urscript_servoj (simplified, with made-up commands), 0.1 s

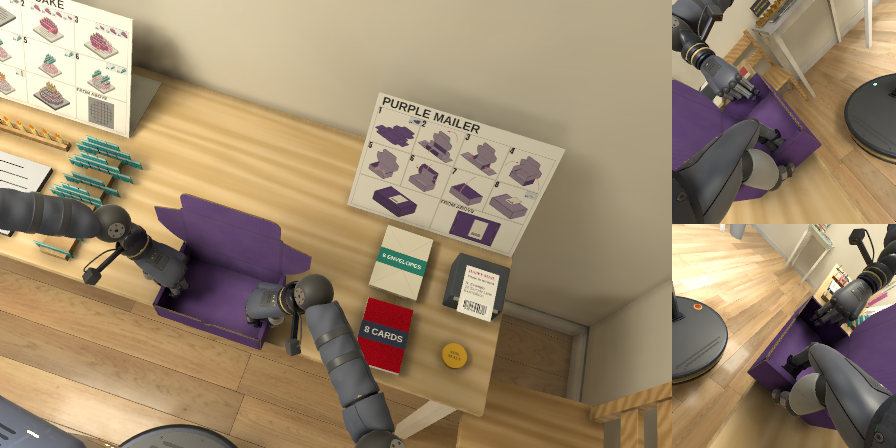R joints 38 36 -54 92 78 -72 -59, 462 -124 41, 1 -7 -100, -12 99 -7, 5, tips 15 35 124, 23 56 124, 6 55 124, -10 44 56, -22 42 51. L joints 85 35 -123 91 -57 32 113, 465 107 42, 1 5 -100, 12 99 5, 5, tips 15 -39 123, 23 -60 125, 6 -58 124, -10 -44 55, -22 -42 51. Torso joints 784. Base. Camera 130 -278 1265, 44 6 -89, 31 -95 9
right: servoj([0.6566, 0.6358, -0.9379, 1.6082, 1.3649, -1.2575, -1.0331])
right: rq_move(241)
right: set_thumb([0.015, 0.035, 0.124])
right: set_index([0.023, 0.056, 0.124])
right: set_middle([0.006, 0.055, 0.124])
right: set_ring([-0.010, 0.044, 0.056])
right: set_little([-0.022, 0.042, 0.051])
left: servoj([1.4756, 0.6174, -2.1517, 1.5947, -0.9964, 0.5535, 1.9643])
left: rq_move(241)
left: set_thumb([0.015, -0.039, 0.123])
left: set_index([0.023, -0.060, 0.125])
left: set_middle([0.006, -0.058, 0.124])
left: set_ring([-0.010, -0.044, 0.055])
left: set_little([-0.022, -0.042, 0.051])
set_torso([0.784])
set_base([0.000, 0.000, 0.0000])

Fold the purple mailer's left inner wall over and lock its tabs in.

right: servoj([0.6393, 0.6527, -0.9363, 1.6444, 1.3604, -1.2508, -1.0160])
right: rq_move(255)
right: set_thumb([0.017, 0.047, 0.120])
right: set_index([0.022, 0.051, 0.122])
right: set_middle([0.006, 0.051, 0.122])
right: set_ring([-0.010, 0.043, 0.056])
left: servoj([1.4874, 0.6275, -2.1718, 1.6330, -1.0125, 0.5310, 1.9905])
left: rq_move(255)
left: set_thumb([0.016, -0.049, 0.119])
left: set_index([0.022, -0.056, 0.123])
left: set_middle([0.006, -0.053, 0.122])
left: set_ring([-0.010, -0.043, 0.055])
set_base([0.000, 0.000, 0.0005])
